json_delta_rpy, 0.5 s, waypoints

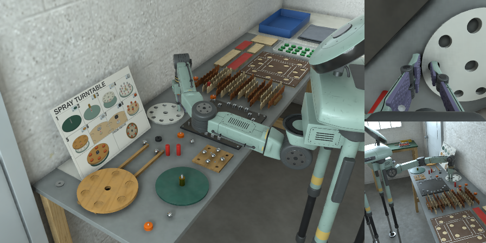R 730 -406 20, -1 0 -100, 88 47 0, 17. Base. Camera 394 1103 992, 18 -81 -56, -98 -21 -1

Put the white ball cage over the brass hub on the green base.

{"arm": {"position": {"x": -0.1, "y": -0.1, "z": 0.2}, "grip": 0.00}, "base": {"forward": -0.2, "left": 0.0, "turn_left": 0.0}}
